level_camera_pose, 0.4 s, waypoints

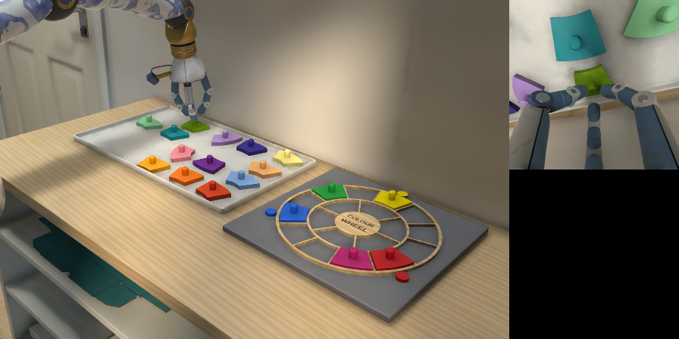R -139 492 1315, 11 99 10, -6 -10 99, 21, tips 0 -19 146, 16 9 147, -16 9 146. Base. Camera 543, 1 44 90, 100 -3 0
R465623579511599510494490599021t500500500i500500500m500500500 B500500500

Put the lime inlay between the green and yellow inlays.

R465627579511599510494490599019t500502500i498499500m502499500
